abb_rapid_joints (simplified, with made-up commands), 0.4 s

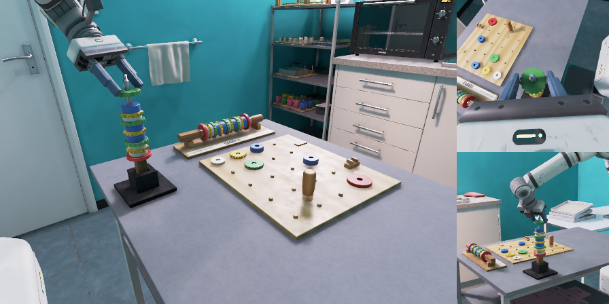R joints -58 26 95 -36 88 -46, 413 321 262, 30 -63 -71, -90 -43 -1, 52. Torso joints 443. Base. Camera 227 -328 389, 51 75 -42, 81 -58 -4
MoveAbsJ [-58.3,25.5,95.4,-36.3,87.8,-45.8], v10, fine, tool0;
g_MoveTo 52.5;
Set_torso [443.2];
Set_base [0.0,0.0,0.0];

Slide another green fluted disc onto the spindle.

MoveAbsJ [-58.3,27.1,96.8,-36.4,85.4,-44.0], v60, fine, tool0;
g_MoveTo 67.5;
Set_base [0.2,0.0,0.0];
